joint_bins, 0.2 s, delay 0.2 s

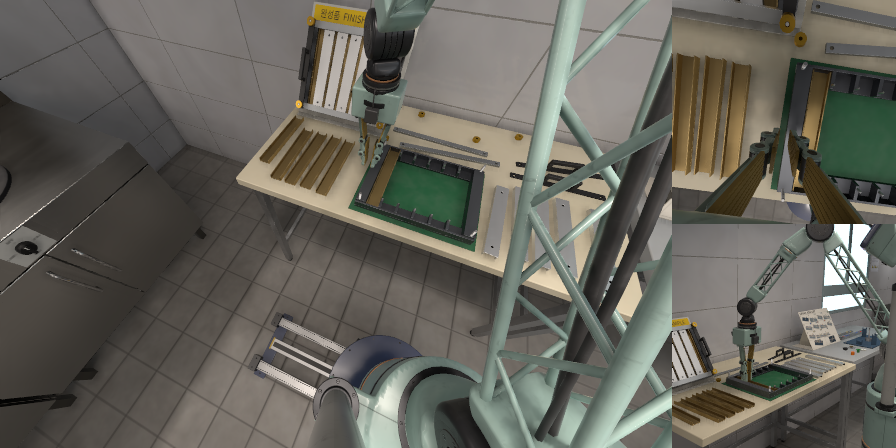R joints -32 32 112 -1 36 32, 622 359 84, 0 -1 -100, 1 -100 1, 18. Torso joints 41. Base. Camera 43 236 634, 47 20 -86, 39 -92 0

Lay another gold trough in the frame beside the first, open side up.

121 133 121 128 130 135 26 128 128 128 128
